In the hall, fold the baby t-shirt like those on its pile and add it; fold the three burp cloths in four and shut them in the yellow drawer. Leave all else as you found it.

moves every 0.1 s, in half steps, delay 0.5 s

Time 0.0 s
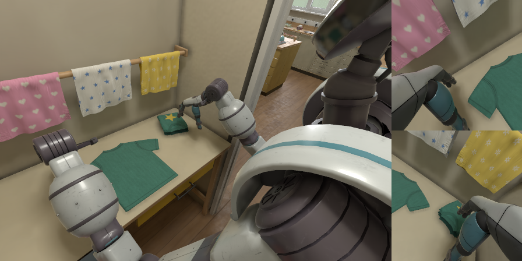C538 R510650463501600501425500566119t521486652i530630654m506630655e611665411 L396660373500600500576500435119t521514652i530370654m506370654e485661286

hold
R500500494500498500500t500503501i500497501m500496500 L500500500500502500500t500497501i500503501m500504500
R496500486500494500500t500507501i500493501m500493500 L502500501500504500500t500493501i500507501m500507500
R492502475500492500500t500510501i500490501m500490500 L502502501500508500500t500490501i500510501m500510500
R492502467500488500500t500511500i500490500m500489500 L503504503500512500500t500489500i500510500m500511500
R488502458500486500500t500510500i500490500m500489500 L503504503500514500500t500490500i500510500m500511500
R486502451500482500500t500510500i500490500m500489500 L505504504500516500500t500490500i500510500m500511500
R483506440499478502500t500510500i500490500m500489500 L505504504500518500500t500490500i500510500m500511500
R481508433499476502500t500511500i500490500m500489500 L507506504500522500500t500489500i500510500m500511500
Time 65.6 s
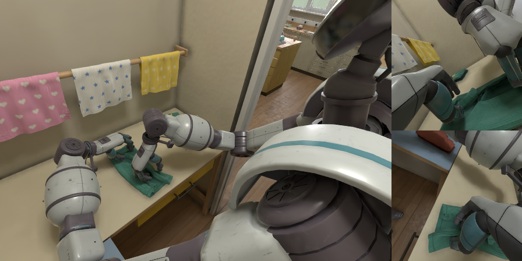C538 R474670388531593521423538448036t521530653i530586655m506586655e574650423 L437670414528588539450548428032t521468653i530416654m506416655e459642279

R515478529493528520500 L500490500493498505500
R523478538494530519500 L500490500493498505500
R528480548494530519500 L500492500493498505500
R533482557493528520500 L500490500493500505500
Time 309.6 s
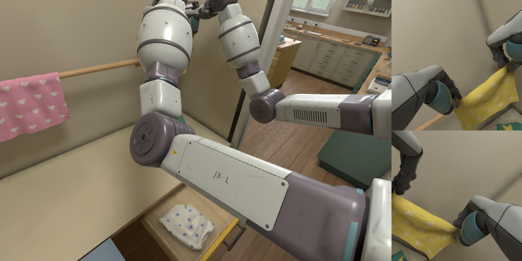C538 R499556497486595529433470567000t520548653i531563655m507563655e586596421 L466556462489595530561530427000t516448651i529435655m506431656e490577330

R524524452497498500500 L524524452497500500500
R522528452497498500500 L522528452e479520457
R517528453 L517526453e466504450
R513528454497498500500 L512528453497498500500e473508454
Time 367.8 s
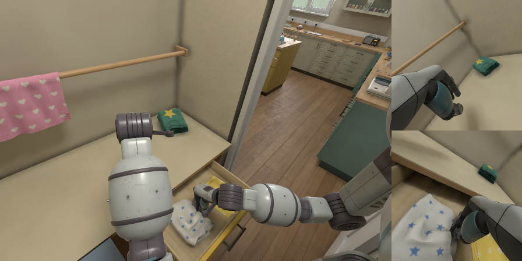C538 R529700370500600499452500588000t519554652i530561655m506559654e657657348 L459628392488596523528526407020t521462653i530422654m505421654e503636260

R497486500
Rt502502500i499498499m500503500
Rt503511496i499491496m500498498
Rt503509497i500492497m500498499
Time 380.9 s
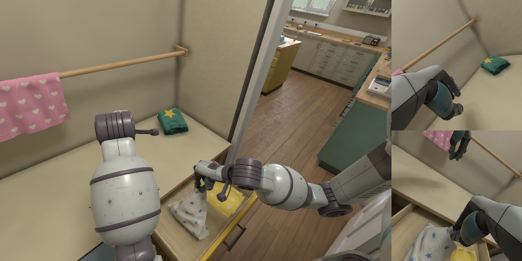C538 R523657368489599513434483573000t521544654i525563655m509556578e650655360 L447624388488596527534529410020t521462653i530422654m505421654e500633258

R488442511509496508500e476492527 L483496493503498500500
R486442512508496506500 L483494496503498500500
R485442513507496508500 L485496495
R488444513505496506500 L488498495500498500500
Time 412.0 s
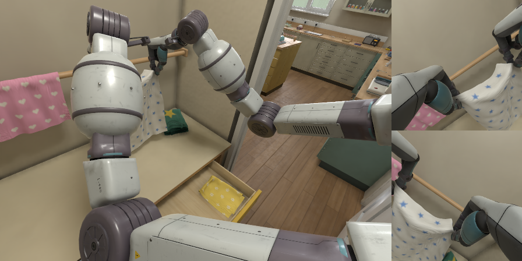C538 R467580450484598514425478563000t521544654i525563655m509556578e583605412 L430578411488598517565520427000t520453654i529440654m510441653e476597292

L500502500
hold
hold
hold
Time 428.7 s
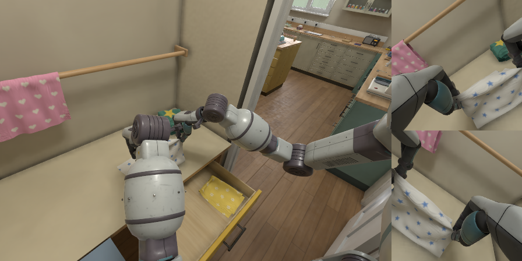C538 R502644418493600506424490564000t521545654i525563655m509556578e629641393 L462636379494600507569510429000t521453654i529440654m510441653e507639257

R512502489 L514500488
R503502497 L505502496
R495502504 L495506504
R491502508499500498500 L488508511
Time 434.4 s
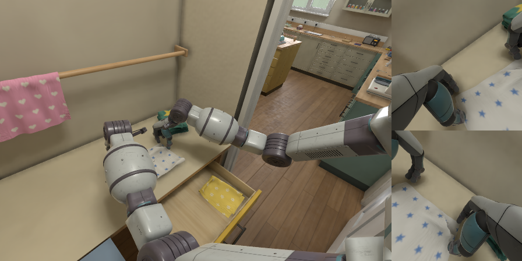C538 R478673441510599492424513564035t521520653i521596654m509554593e601631397 L433673404509599491568487428056t522480653i530404655m506404655e499626289

R502474499503492503500 L501480502501510502500e488492492
R505478496503494503500 L501484502501510502500
R503476495503494503500 L501484502503508500500
R503480495 L503484503503506500500
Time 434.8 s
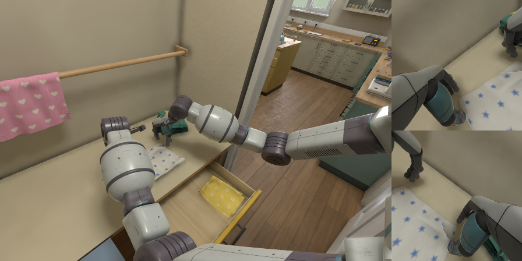C538 R477669442509599493423511563035t521520653i521596654m509554593e602630398 L433668404507599492565489424056t522480653i530404655m506404655e498625288

R502484496500496503500e508496509 L503490503500506500500
R502492496 L501496502500504500500
hold
hold
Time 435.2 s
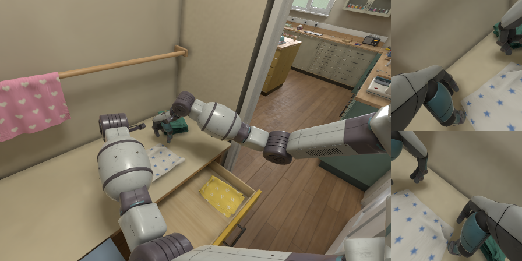C538 R478663441507600496420508559035t521520653i521596654m509554593e604630400 L433664404505600493559491420056t522480653i530404655m506404655e496624286

hold
hold
Rt500499500i500502501m500500501
Rt500491501i502511502m499502516
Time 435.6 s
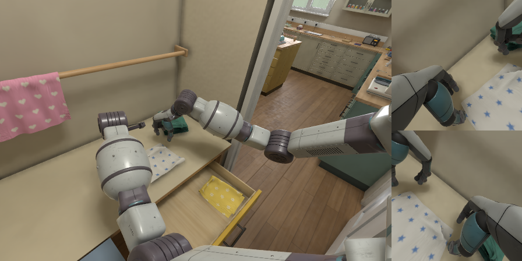C538 R478661440505600496418507557035t521520653i521596654m509554593e605630401 L433662405505600493557491418056t522480653i530404655m506404655e495624286

Rt500479501i505521501m498516540
Rt500475500i506523500m497553556
Rt500476497i507521497m498564542
Rm499555519
Ri502505498m500529502
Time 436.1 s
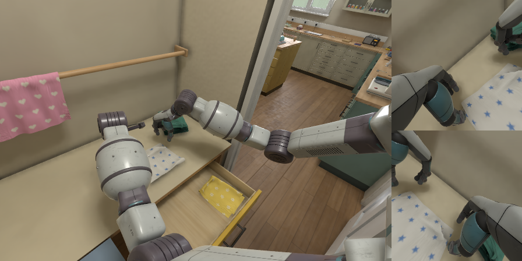C538 R478661440505600496418507557039t521518654i522600656m508554597e605630401 L433662405505600493557491418056t522480653i530404655m506404655e495624286

Rm500513500
hold
R502500499500498500500t500509502i500501500m500495500 L501500502500502500500
R505498493501494502500t500513502i500497500m500490500 L505498503500506500500
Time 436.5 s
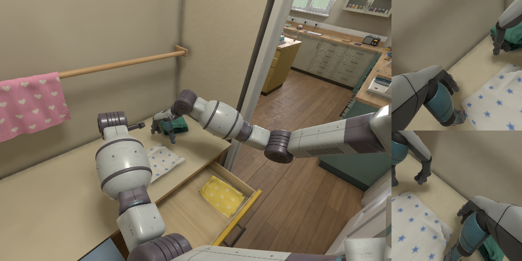C538 R478661440505600496418507557111t521489652i529625655m505617655e605630401 L433662405505600493557491418056t522480653i530404655m506404655e495624286

R509498486501490502500t500515501i500494499m500489499 L509496508501510502500
R514496480501486502500t500512500i500492499m500490500 L512496511503514500500
R517496474503480503500t500510500i500492499m500490500 L516494512503520500500
R518494466501474504500t500510500i500491500m500489500 L519494515503524500500
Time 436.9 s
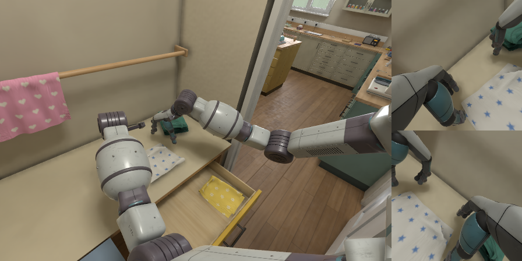C538 R478661440505600496418507557117t521488652i530624655m505628655e605630401 L433662405505600493557491418056t522480653i530404655m506404655e495624286

R521496463501472504500t500511500i500490500m500489500 L521494518503528500500
R520496462502470506500t500511500i500489500m500489500 L524496519503530500500
R517498461501468504500i500489500m500490500 L526496517504532502500
R514502461500466503500t500502500i500495500m500495500 L526498517504532502500
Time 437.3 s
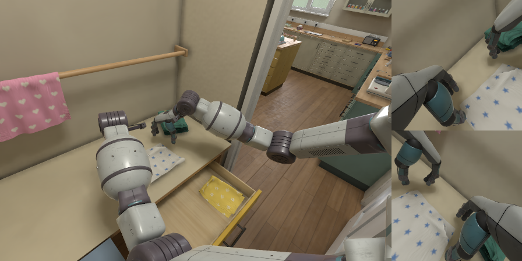C538 R480660436504600498412504548088t521506653i529615655m506614654e610631402 L436662407504600494548493412056t522480653i530404655m506404655e495623286

R510502462498466501500t500501500i500495500m500496500 L523498517503532500500
R507504465498466501500t500505500i500496500 L522500516504532499500
R505504466497466500500t500499500i500499500m500499500 L522504513504532499500
R504506465497466500500t500501500i500498500m500499500 L525506513502532499500
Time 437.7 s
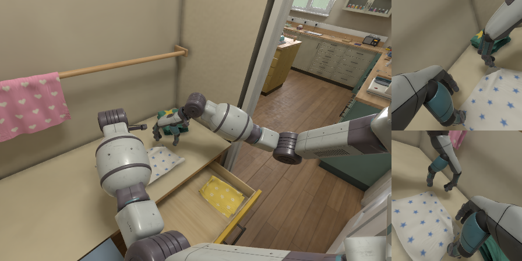C538 R484659428501600501404501528062t521518653i529601655m506600654e618632403 L441660411501600495528495404056t522480653i530404655m506404655e494622287

R499504466500466500500t500499500i501500500 L525504513502532499500
R499508466500466500500 L525504510503532497500
R498508467499466498500 L522506507503532497500
R495506470497468500500 L519506507503532500500
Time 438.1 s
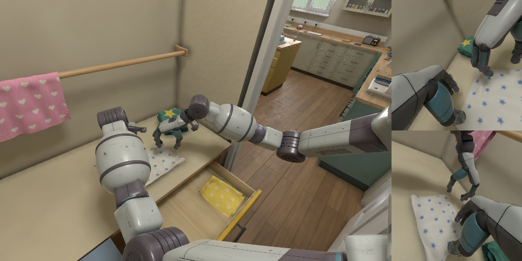C538 R486660420500600501400500503055t521521653i529597655m506596654e621631405 L445661414500600498504498400056t522480653i530404655m506404655e493620289

R491504471497468500500m500501500 L518506508503532500500
R493508471499466498500 L517508507502532499500
R492506473500466500500 L514506507499532498500
R490504474500466500500 L512502508500530500500
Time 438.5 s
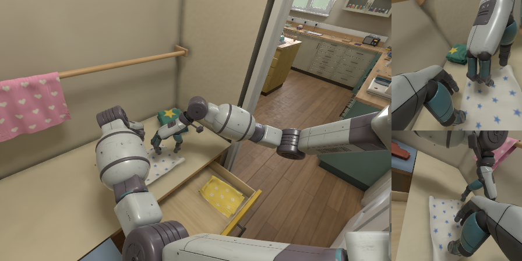C538 R486662413500600501403500478056t521520653i530596655m506596654e620629408 L451662416500600499481499402056t522480653i530404655m506404655e492618292

R489504475499468498500 L514504507500530500500
R487504476499470498500 L511506504500530500500
R489504478500472500500 L510504505500526500500
R490504482500476500500 L507504502499522498500
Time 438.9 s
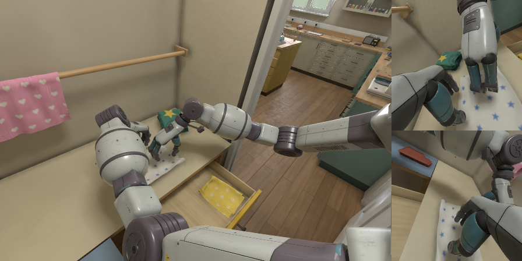C538 R485663407500600501411500454056t521520653i530596655m506597654e615627409 L454663418500600500458500409056t522480653i530404655m506404655e492614297

R492504488500482500500 L504502502499518498500
R494500490500486500500 L503500503500514500500
R496502493499492498500 L504502502500508500500
R497500497
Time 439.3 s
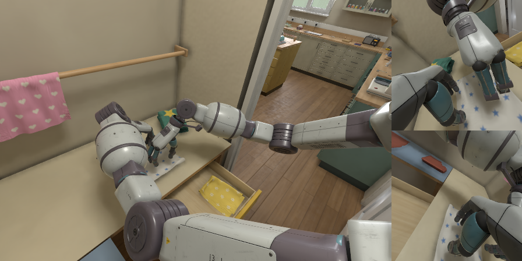C538 R482664402500600501424500435056t521520653i530597655m506597654e609624409 L457664419500600501440500420056t522480653i530404655m506404655e491610303

R500500500500500500500
hold
hold
R500502503 L498504501
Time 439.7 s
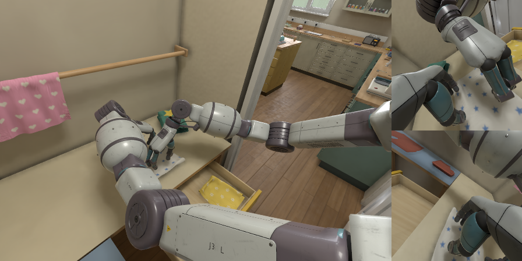C538 R481664399500600500431500428056t521520653i530597655m506597654e605623409 L458665419500600500432501427056t522480653i530404655m506404655e491607307

R501506504 L497508500
R504510505 L497512500
R504514505 L497514497
R504516507 L499516498
R504518507502500499500 L496520498
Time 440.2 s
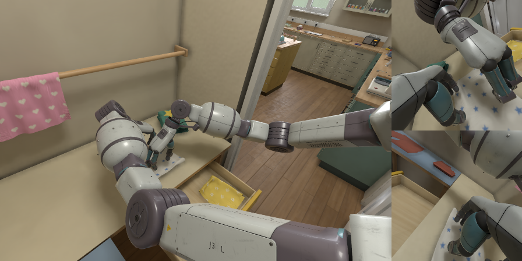C538 R481664399500600500431500427056t521520653i530597655m506597654e605623409 L458664419500600500432500427056t522480653i530404655m506404655e491607307

R504520505 L497522500
R503522503 L497522500
R501522502 L499522498
R501522502 L499522498
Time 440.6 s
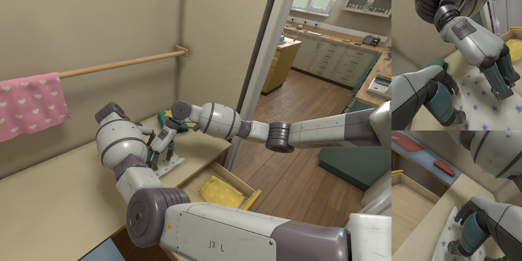C538 R481667400500600500431500427056t521520653i530597655m506597654e606624409 L457667419500600500432500427056t522480653i530404655m506404655e492608307

R500522500 L500522500
R500522500 L501522502
R500518500 L501520502
R500516500 L500516500
